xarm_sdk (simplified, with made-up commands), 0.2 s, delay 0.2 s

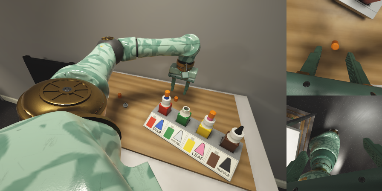R 366 -319 267, 0 1 -100, -22 -98 -1, 110. L 487 443 85, -1 0 -100, -61 79 1, 49. Base. Head 63 42. Camera 113 75 496, 33 66 -67, 89 -45 0
right.set_servo_cartesian([366.1, -319.0, 267.1, -179.6, 0.2, -12.8])
right.set_gripper_position(850)
left.set_servo_cartesian([486.8, 443.4, 84.9, 179.5, -0.5, -142.0])
left.set_gripper_position(375)
base.move(0.0, 0.0, 0.0)
head.move(63.3, 41.9)

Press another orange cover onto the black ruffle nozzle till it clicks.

right.set_servo_cartesian([366.2, -319.0, 267.1, -179.7, 0.2, -12.8])
left.set_servo_cartesian([486.6, 448.1, 64.5, 179.3, 0.1, -133.4])
